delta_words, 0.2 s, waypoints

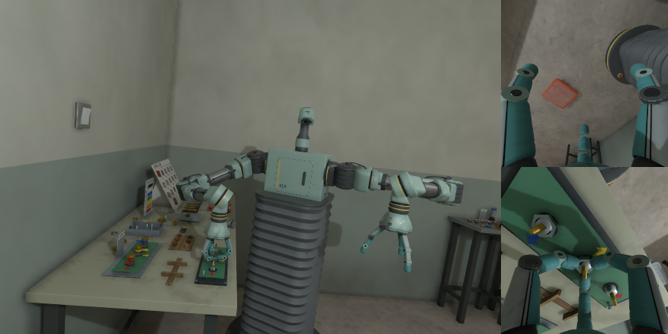R -83 467 995, 0 100 0, 40 0 -92, 19, tips 0 -17 132, 15 9 132, -15 9 132. L 503 338 881, 0 100 0, -93 0 37, 142, tips 0 82 147, 71 -41 147, -71 -41 147. Base. Camera 488, 1 11 99, 99 -11 0

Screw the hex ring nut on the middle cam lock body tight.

R down 1 away 1 cw 1 close 15t500504497i492496495m507495495 L right 0 B500500500
